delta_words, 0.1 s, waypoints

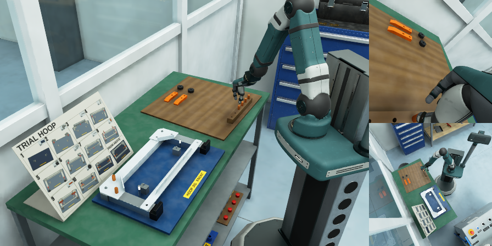R 266 832 1473, 0 100 0, -40 0 92, 10, tips 15 29 124, 15 65 125, 7 43 74. Base. Camera 1746, 0 55 83, 100 -1 0

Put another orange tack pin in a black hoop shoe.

R right 7 down 3 away 2 cw 1 open 1t500499500i499499500m500500499 B500500500
